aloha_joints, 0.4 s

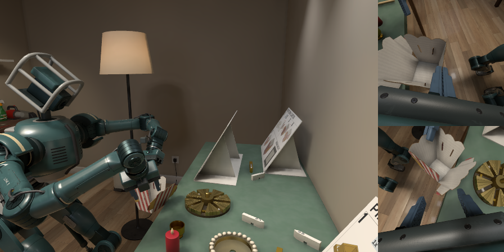R joints 76 33 -48 72 -82 101 -85, 544 -153 903, -7 55 -83, 83 50 26, 66. L joints 93 37 -91 97 -56 55 -67, 460 1 870, -9 -71 -70, -90 35 -24, 1. Torso joints 225. Base. Camera 869 -835 1291, -24 94 -22, 97 25 -1
[1.619, 0.638, -1.589, 1.684, -0.984, 0.968, -1.165, 0.01, 1.322, 0.570, -0.846, 1.256, -1.433, 1.766, -1.492, 0.60, 0.225, 0.000, 0.000, 0.000]

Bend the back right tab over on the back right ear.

[1.610, 0.512, -1.557, 1.409, -0.853, 1.233, -1.313, 0.00, 1.509, 0.400, -1.073, 0.971, -1.441, 1.906, -1.640, 0.60, 0.230, 0.000, 0.000, 0.000]
